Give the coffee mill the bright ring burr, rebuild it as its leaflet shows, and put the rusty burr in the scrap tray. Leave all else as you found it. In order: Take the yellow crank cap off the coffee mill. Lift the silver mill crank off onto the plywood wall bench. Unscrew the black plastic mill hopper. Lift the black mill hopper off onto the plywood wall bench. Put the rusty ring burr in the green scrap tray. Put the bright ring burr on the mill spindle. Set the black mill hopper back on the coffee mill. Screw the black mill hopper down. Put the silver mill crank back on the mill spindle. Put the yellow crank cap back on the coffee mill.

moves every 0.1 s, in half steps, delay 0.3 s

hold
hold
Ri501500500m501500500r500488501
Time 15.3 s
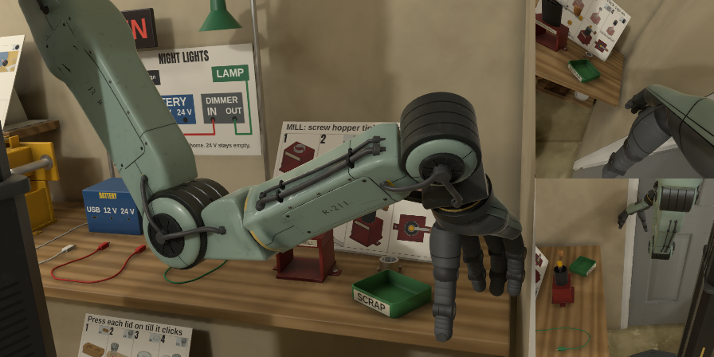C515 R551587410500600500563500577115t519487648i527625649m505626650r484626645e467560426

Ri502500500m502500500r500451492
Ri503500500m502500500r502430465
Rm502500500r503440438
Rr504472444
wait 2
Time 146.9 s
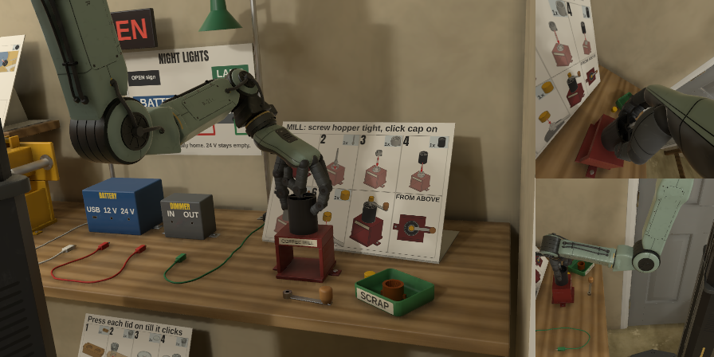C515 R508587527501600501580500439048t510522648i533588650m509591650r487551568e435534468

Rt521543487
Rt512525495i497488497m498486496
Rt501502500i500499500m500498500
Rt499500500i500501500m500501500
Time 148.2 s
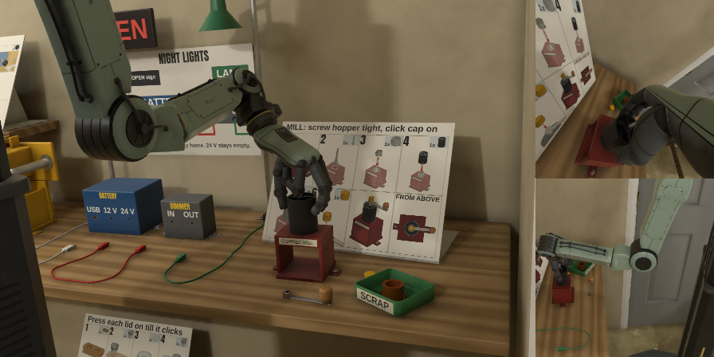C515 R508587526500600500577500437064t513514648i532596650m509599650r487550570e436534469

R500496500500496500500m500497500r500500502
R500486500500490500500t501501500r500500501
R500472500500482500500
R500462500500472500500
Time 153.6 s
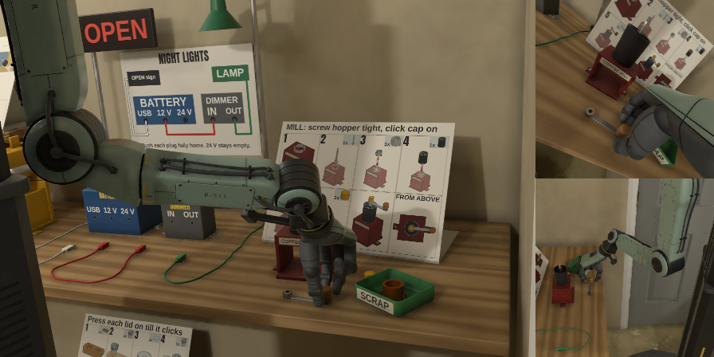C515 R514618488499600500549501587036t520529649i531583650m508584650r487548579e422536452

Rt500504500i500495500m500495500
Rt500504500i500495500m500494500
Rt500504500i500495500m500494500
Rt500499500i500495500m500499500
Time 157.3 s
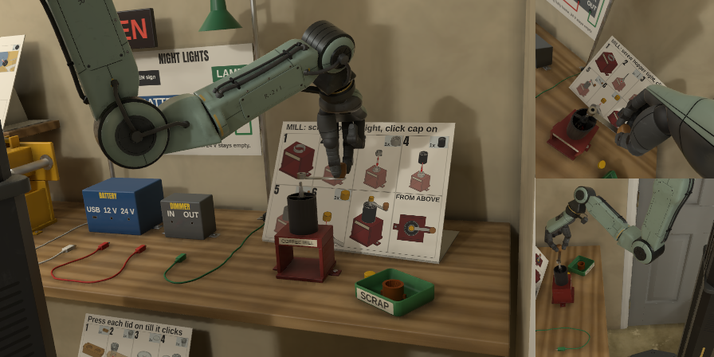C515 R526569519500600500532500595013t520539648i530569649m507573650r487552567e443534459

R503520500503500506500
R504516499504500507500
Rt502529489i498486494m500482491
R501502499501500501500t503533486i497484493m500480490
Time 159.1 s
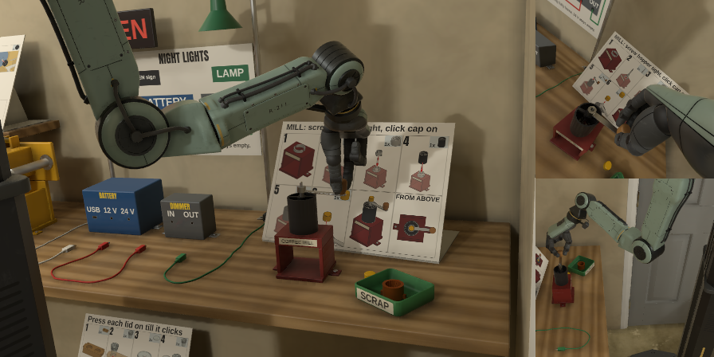C515 R526576518495600502531499595014t520538648i531568649m508573650r487552567e444534459

Rt500498500i500503500m500503500
Rt500494500i500510500m500506499r500498504
Rt500490500i500515500m500510499r500497507
Rt500490500i499514500m500510499r500497509
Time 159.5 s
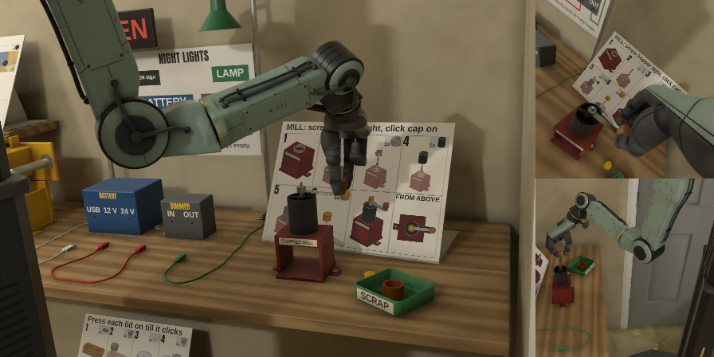C515 R526576518495600502531499595018t520536648i532570649m508575651r487552567e444534459

Rt500495500i499508500m500506500r500499507
Rr500500505
R500496500r500500503
R500482500r500500502
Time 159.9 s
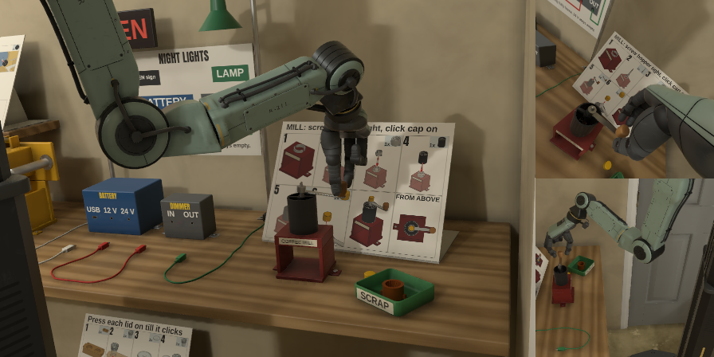C515 R526576518495600502531499595038t520527648i531584649m508585649r487549573e444534459

R501466499
R507460493500504500500r500500501
R516466485500510500500
R532482473499514499500
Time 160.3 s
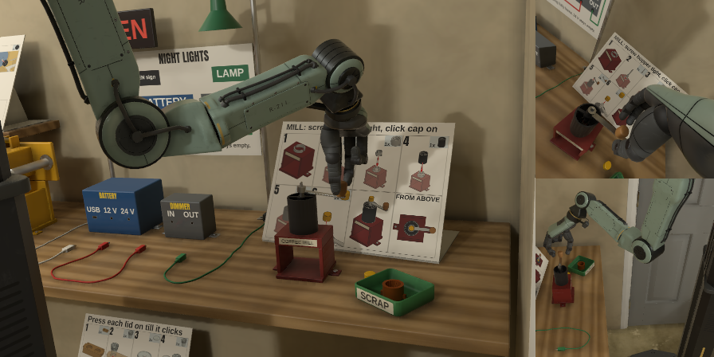C515 R526573518495600502531499595042t520526648i531587649m508587650r487549579e445534459

R542500463497516500500
R539532466497520500500
R529562473497524497500
R517584484499526496500
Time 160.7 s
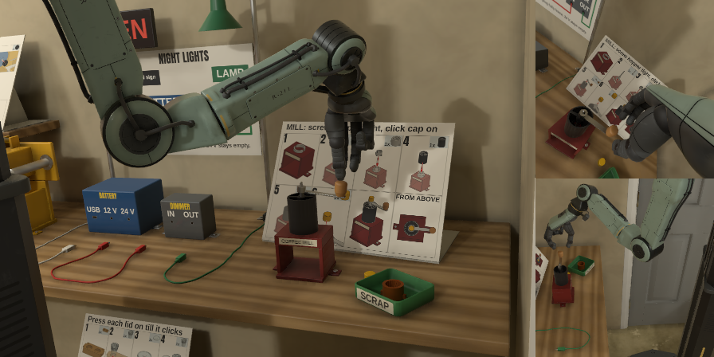C515 R530568515496600502537499593042t520526648i531587649m508587650r487548580e446533459

R507592493499526496500
R500596497497524497500
R499596499499522496500
R499592501499522496500
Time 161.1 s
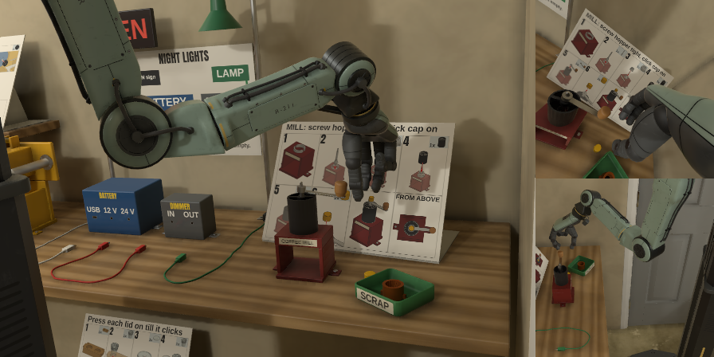C515 R537582509497600502555500584042t520526648i531587649m508587650r487548580e443534457

R497586503499520496500
R497568500499514496500
R497544500499510496500
R499522501
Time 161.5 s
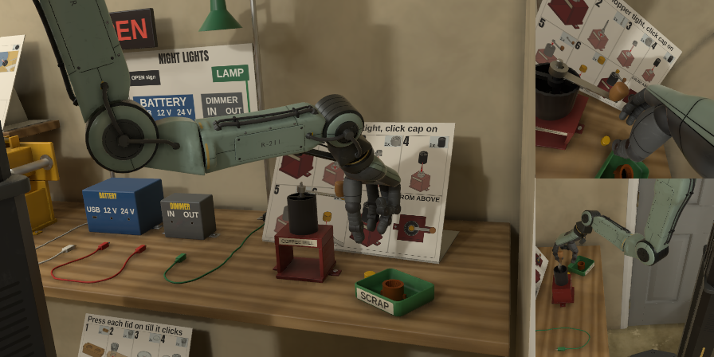C515 R537600509498600501567501574042t520526648i531587649m508587650r487548580e440534457

hold
R500500500500500500500
hold
hold
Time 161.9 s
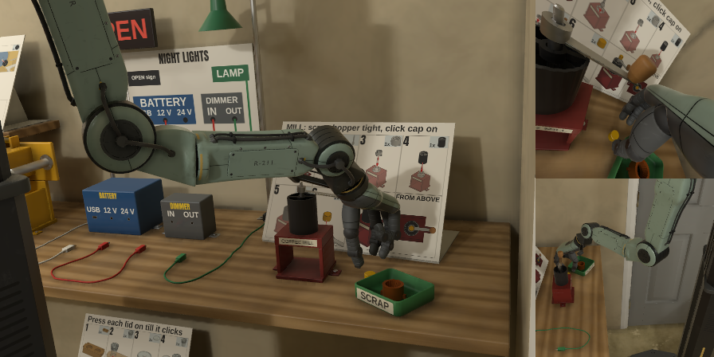C515 R537611509500600500573500569042t520526648i531587649m508587650r487548580e439535457

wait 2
R501514501t500503500i500498500m500497500
R504528502i500500501m500499500
R504532502t501514497i499494499m500494498r500500498
R503530500t500501500i500499500m500499500r500500501
R500528500t500504500i500497500m500498500r500500499
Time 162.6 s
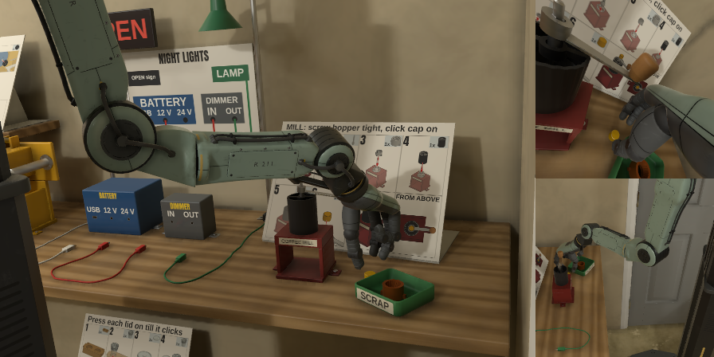C515 R537613509500600500572500569040t520527648i531586649m508586650r487548580e441534457

R499522499t500510498i500494499m500494499r500500497
R499512499t499496501i500500501m500500501r500500501
R500504500i500502500m500502501r500500502
hold
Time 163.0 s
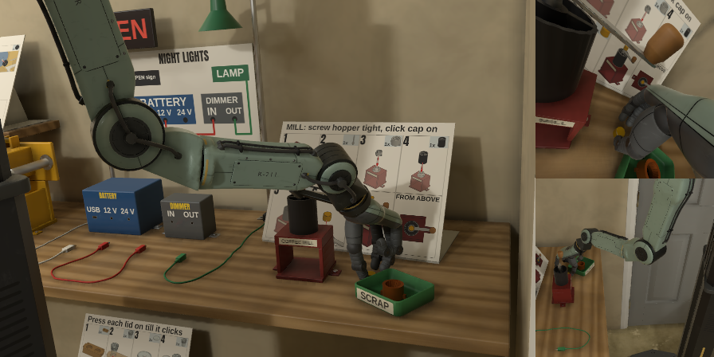C515 R538619509500600500572500569031t520533648i530583650m508583649r487549579e443534458

Ri501503500
Rt500501500i500499500m500498500
Rt500504500i500496500m500495500
hold
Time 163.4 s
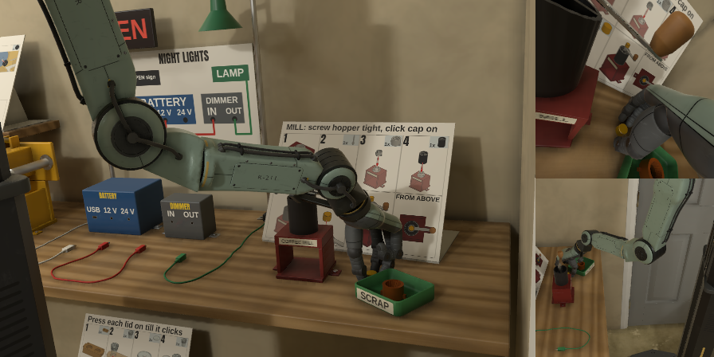C515 R538620509500600500573500569034t519531648i531584650m508583650r487549580e443534458

Rt500504500i500496500m500495500
Rt500504500i500496500m500495500
Rt500504500i500496500m500495500
Rt500505500i500496500m500495500
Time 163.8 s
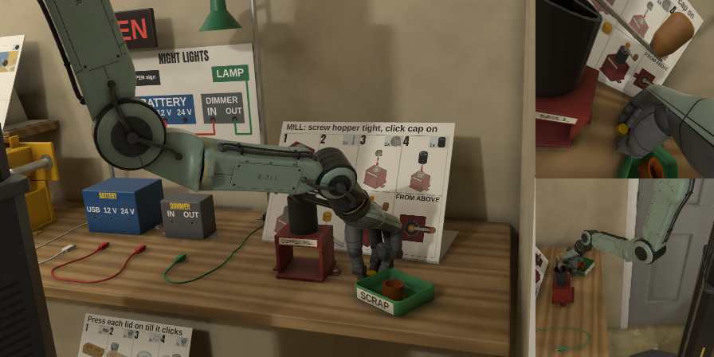C515 R538620509500600500573500569028t519533649i530580650m508579650r487549580e443534458

Rt500506500i500496500m500495500
Rt500506500i500496501m500495500
Rt500507500i500496501m500495500
Rt500508499i500495500m500494500
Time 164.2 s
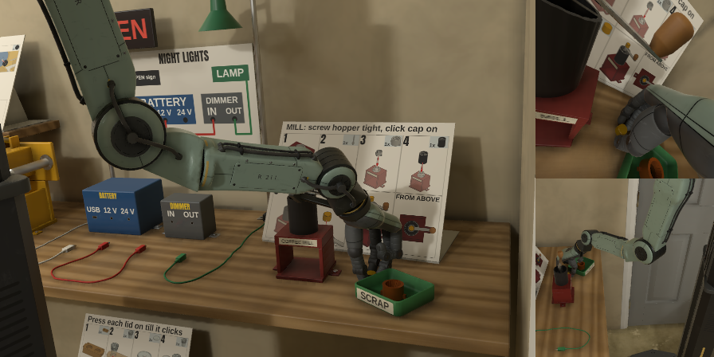C515 R538620509500600500573500569019t519535649i531575650m508572650r487549580e443534458

Rt500503499i500493499m500500499
Rt501513496i499494498m500496497r500500499
Rt503529490i498488496m499489494r500500497
Rt505543481i496482492m499482491r500500496
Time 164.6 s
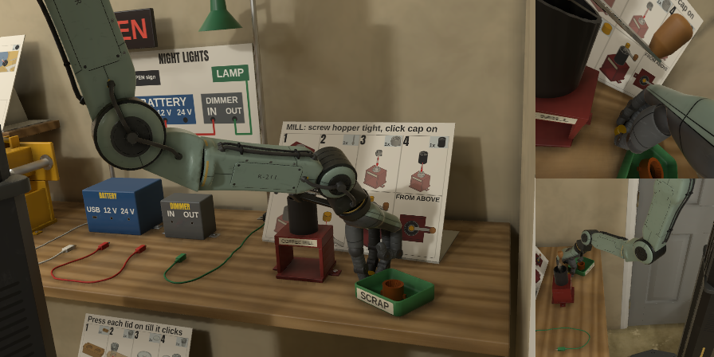C515 R538620509500600500573500569014t519537650i531571651m508569651r487549580e443534458

Rt507545479i496479491m498481490
R500500500t507543480m498480490r500500497
R500480500i496478490r500500497
R500454500500498500500t510534484i494472488m503491495r500500497
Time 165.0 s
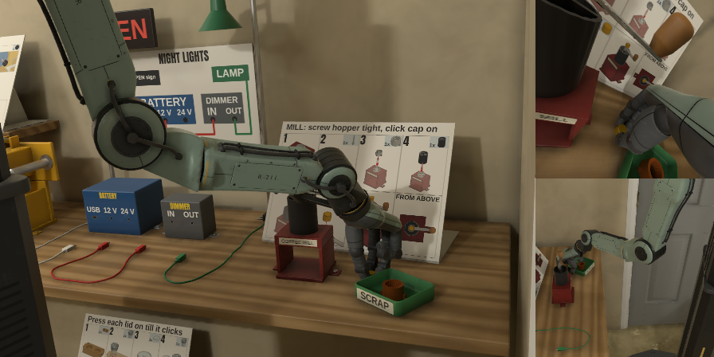C515 R538620509500600500573500569009t518541648i531570650m507567649r487549576e443534458

R500424500500492500500t509524489i494476491m502497498r500500497
R500404500500488500500t507523490i492477492r500501497
R500394500500486500500t506527487i489476491m500495497r500501497
R499392501500486503500t507530484i490472489m500493496r500501497
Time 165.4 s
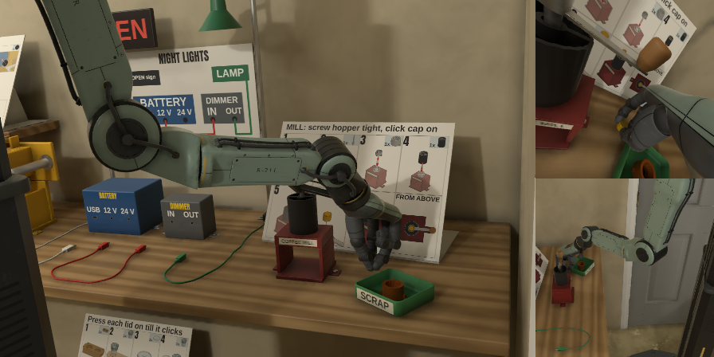C515 R538610509500600500571500571000t517552645i538575651m507556645r487549573e440534457

R500392503500484503500r500501497
R498392504499484501500
R488394508499484501500t503530484r500502498
R477398513500484503500
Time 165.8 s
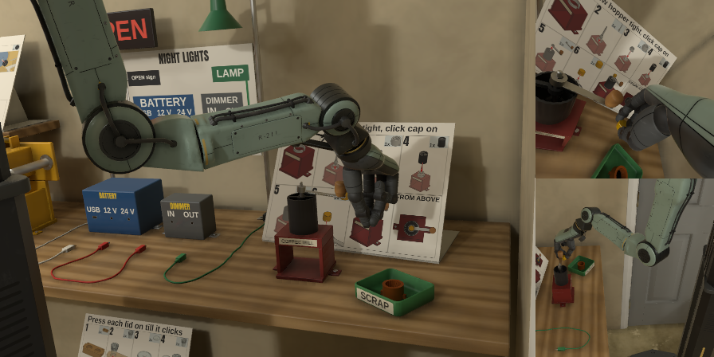C515 R538587509501600500563499578000t520551646i535579652m508554644r487550569e440534457

R461416523500486503500
R444438534500486503500
R424468545500484503500
R414494551501484501500
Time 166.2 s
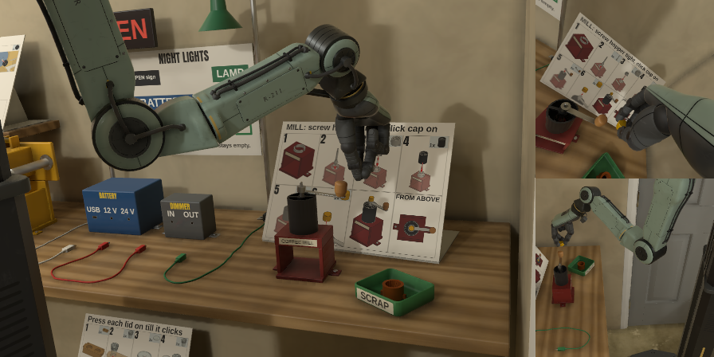C515 R534567511501600500554499584000t521551646i535579652m508554644r487552567e442534458

R412520550500486500500t501530484i492470489m499495497
R421536544499486501500
R448540530500490503500
R476538515501494501500t505533483i491469489m499492496
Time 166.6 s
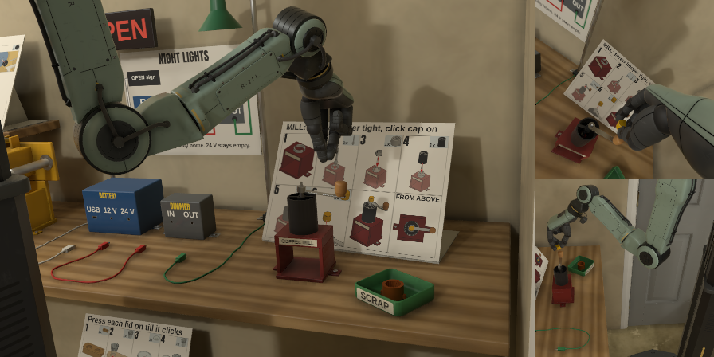C515 R515563522501600499544500590000t520551646i535579652m507554644r487552567e434535456

R493524504
Rt504527487i491473491m499495498
R500500500t501523490i491475492m499499499
Rt501523490
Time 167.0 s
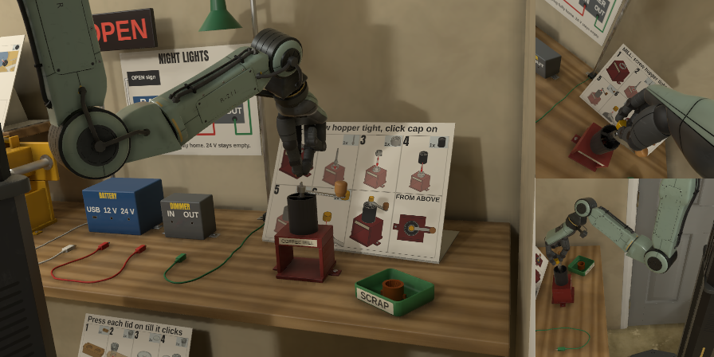C515 R508570526500600499539501592000t522551646i537578653m508554644r487552567e429536454

R496500501
R479500504
R457502507
R435514512
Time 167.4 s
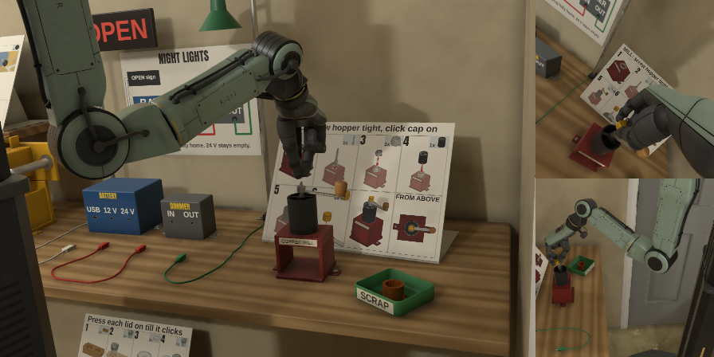C515 R507570526500600499539500592000t521551647i535579653m507554644r487552567e429536454

R419530516501498501500t501524489m499497499
R420552515
R430570511t502528486i492472490m499496497
R445584508t503532484i492470490m500494496
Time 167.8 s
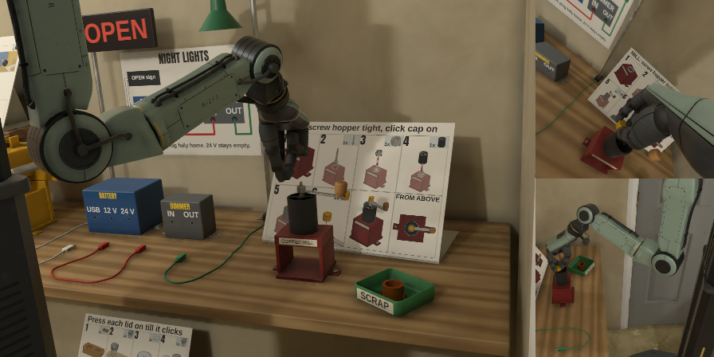C515 R494574529500600499539501592000t521551647i536579653m507554644r487552567e420535448

R456590509t504533483i492470489m500493496
R467596506i491469489
R476598504t503533482m499492495
R486592502
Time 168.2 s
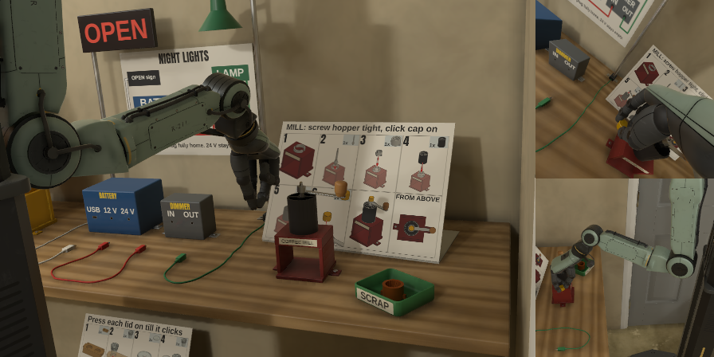C515 R481591531500600499538501592000t520552646i537578653m507554644r487552567e414534440

R491582503t501534482i492466488m499495497
R499562501
R500542500
R500530500
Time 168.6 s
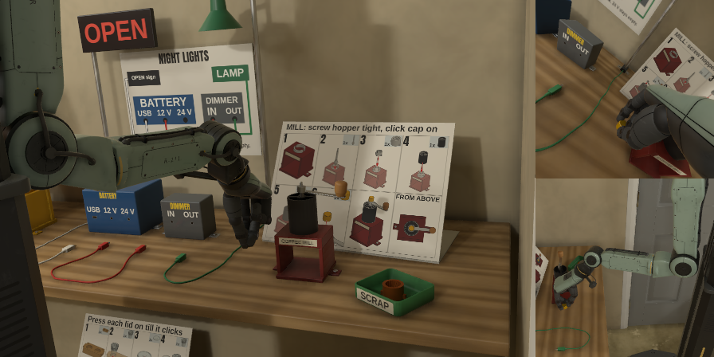C515 R477611531499600499538501592000t521552647i533580653m507551643r487552567e414534440

R500524500t501531485i494467489m500496498
R501514499501500499500t499524489i495471491m500499500
Rt499522490i495473491m501500500
Rt499515494i494479494m501502502
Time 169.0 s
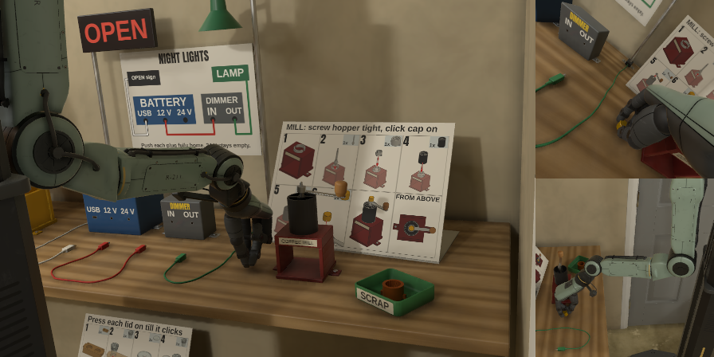C515 R477619532499600500538500592000t520552646i534579653m506551643r487552567e415535441

Rt497512495i494481494m501503502
Rt498511495i494485496m500502501
Rt499504498i498495499m500501500
Rt500501500i501500500
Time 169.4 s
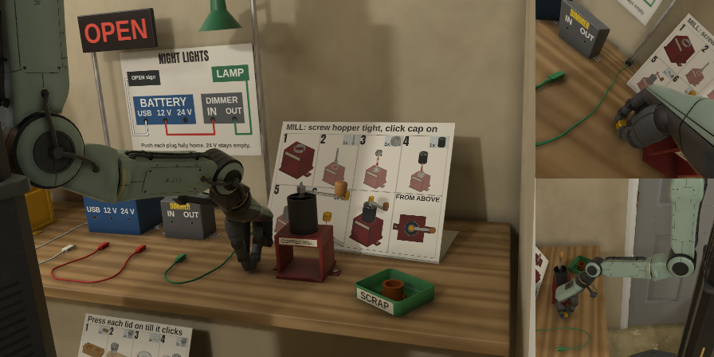C515 R477619531500600500538500592000t520552647i537578653m507552644r487552567e415535441

Rt499500500i500501500
Rt499500500m500502501
Rt499499499i499500499m500502500
Rt498497499i499501499m500504500
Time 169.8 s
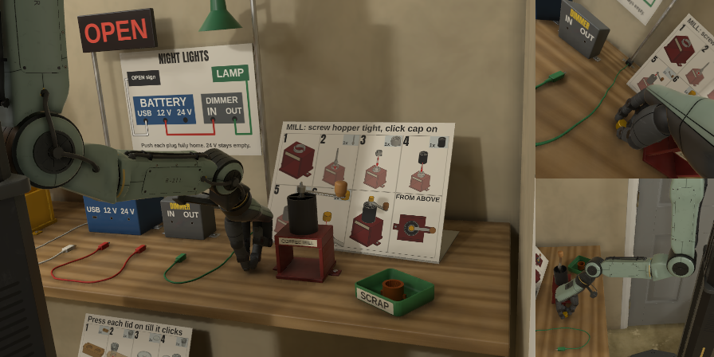C515 R477619531500600500538500592000t522550647i538581653m507552644r487552567e415535441

Rt498492501i497501499m501513503r500498504
Rt498487502i494499498m501517505r500497507
Rt498484502i494499497m501521506r500497509
Rt499485501i495500496m501522505r500499507
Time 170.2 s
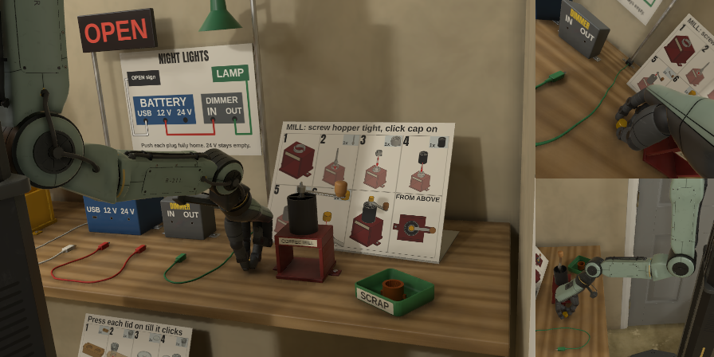C515 R477619531500600500538500592000t522550646i537583653m507554643r487552567e415535441

Rt499486500i495500495m501527505r500500505
Ri494497496m501532505r500500503
Rt500495500i494493497m502532505
R499504501i494488498m502531505r500500501
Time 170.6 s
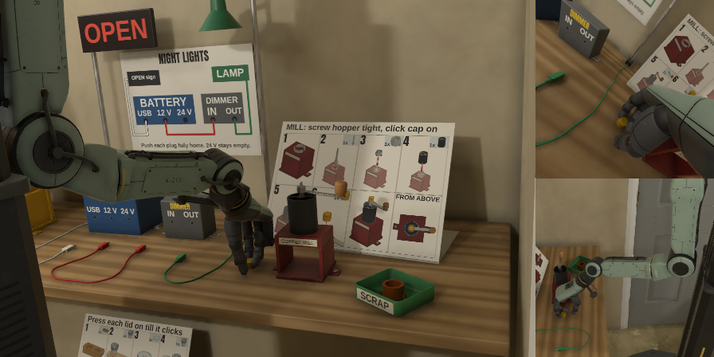C515 R477619531500600500538499592033t519530649i533594650m507571645r487549577e415534441

Ri495484499m503528505r500500501
Ri498486499m503517503
R500502506i503499502m500490500
R497500508i504503503m499482499
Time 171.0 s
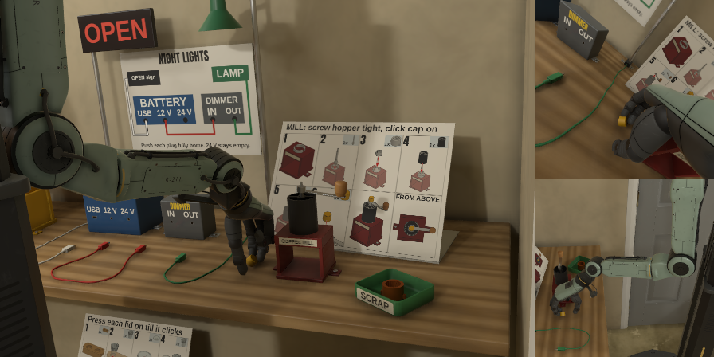C515 R477619531500600500538500592051t519525648i527587647m509603650r487549579e415535441

R498500510m499484499
R498502510i501502501m499492499
hold
hold
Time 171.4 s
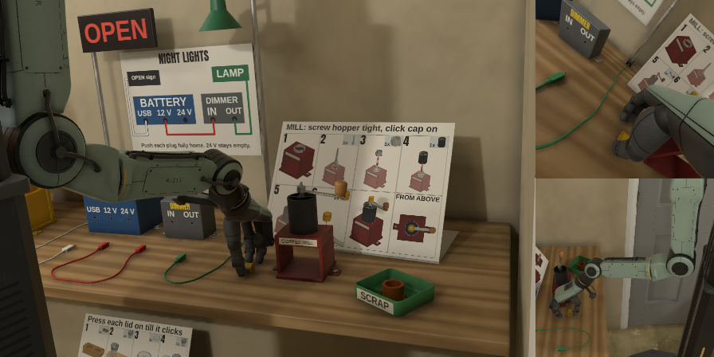C515 R477620533500600500538500592046t519525649i530587650m509593650r487549580e416535441

hold
hold
hold
hold
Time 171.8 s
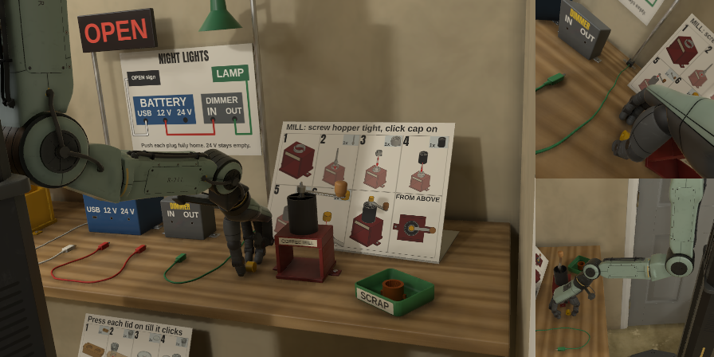C515 R477620534500600500538500592044t519525649i530588650m508588650r487549580e417535442

hold
R500484500
R500468500
R507460493503504506500
R513462485504508510500
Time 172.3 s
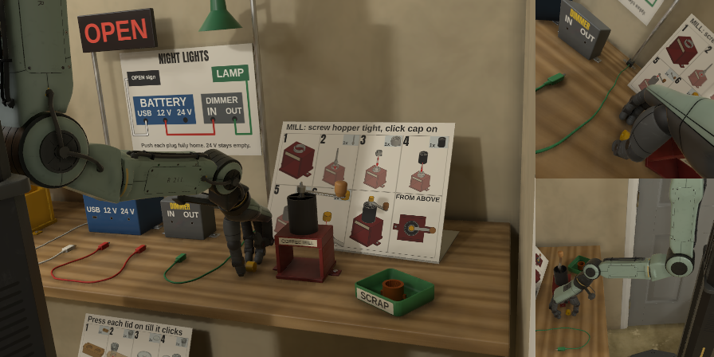C515 R477619534500600500538500592044t519525649i530588650m508588650r487549580e416535442

R513472485504506510500
R512484489503504509500
R507494493503504506500
hold
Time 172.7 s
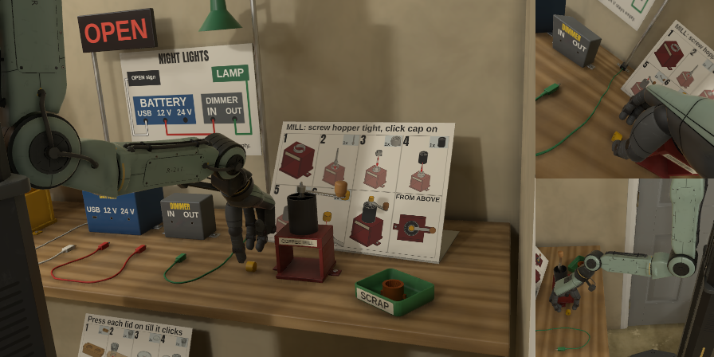C515 R478611531495600503542499591044t519525649i530588650m508588650r487549580e414534441

hold
hold
Rt500499500i500502500m500499500
Rt500491502i498511502m499490496
Rt500478502i495524502m498474476
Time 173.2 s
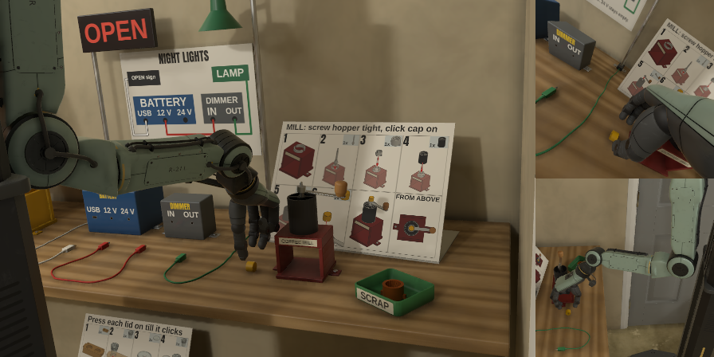C515 R479610531492600504543499590044t519525649i530588650m508588650r487549580e414534441

Rt500468500i493527500m499467453
Rt500472497i491524497m501477448
Ri494515496m502492467
Rm501498489
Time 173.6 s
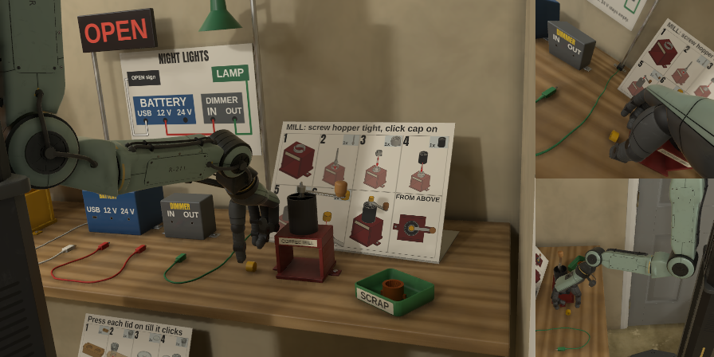C515 R479610531492600504543499590063t519504651i526611652m506561624r487549580e414534441

Rm500500496
hold
hold
hold
